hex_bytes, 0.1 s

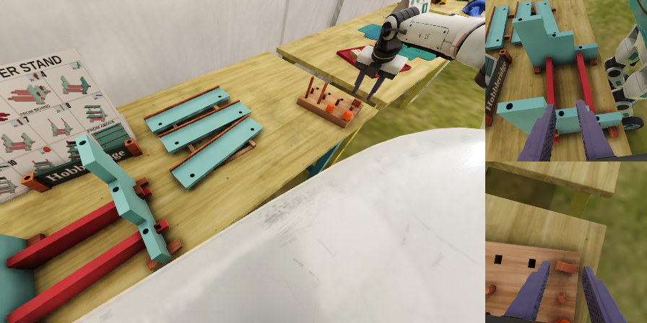R 480 414 626, 24 94 24, 70 0 -71, 47. L -543 225 -48, 54 73 42, 61 0 -79, 30. Base. Head -31 55. Camera 516, 0 82 57, 100 0 0

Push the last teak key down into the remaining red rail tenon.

7D480387A7DA7F4884A13800800800800800800C33800800800800800
